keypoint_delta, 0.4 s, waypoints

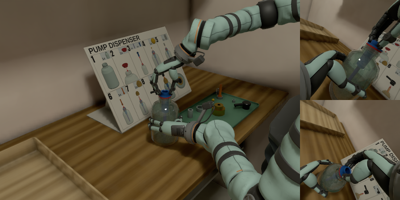R 38 336 725, -3 100 -1, -98 -2 19, 23, tips 12 20 104, 20 54 105, 5 58 105. L 36 433 716, -24 24 94, 97 -1 25, 81, tips 13 17 99, 18 -82 106, 3 -81 107. Base. Camera 513, -1 45 89, 100 2 0

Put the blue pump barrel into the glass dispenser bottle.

R500502501515501497487501503t501493500i500512500m500508500 L500501500490499498509499503t499493502i500512501m501507500 B500500500
